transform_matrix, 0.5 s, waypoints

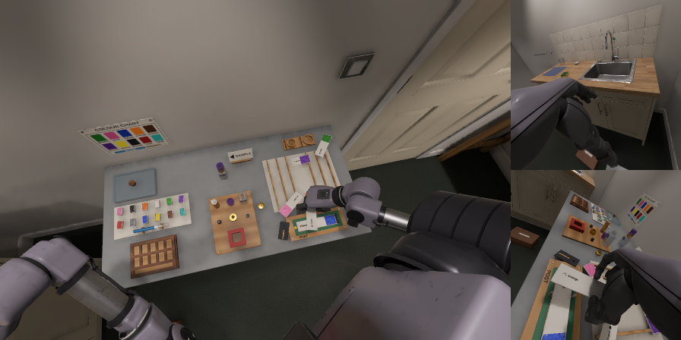R 176 -298 68, -3 7 -100, 83 55 1, 18, tips 15 23 109, 23 68 110, 5 45 64, -12 42 57, -28 40 51. L 510 394 335, 39 14 -91, 13 -99 -10, 96, tips 15 12 123, 26 -105 124, 5 -106 125, -16 -106 122, -40 -102 103. Base. Camera 200 -39 887, 26 -26 -93, -71 -71 0
right matrix: -0.553 0.833 -0.034 0.176 0.830 0.554 0.067 -0.298 0.074 0.009 -0.997 0.068; gripper: 0.018; thumb: 0.015 0.023 0.109; index: 0.023 0.068 0.110; middle: 0.005 0.045 0.064; ring: -0.012 0.042 0.057; little: -0.028 0.040 0.051
left matrix: 0.911 0.125 0.394 0.510 0.074 -0.987 0.142 0.394 0.407 -0.100 -0.908 0.335; gripper: 0.096; thumb: 0.015 0.012 0.123; index: 0.026 -0.105 0.124; middle: 0.005 -0.106 0.125; ring: -0.016 -0.106 0.122; little: -0.040 -0.102 0.103
base: 0.000 0.000 0.000

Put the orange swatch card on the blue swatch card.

right matrix: -0.553 0.832 -0.035 0.176 0.830 0.554 0.065 -0.299 0.074 0.008 -0.997 0.068; gripper: 0.003; thumb: 0.017 0.034 0.105; index: 0.022 0.057 0.105; little: -0.027 0.040 0.052
left matrix: 0.910 0.124 0.397 0.509 0.073 -0.987 0.140 0.394 0.409 -0.098 -0.907 0.335
base: 0.014 0.004 -0.059
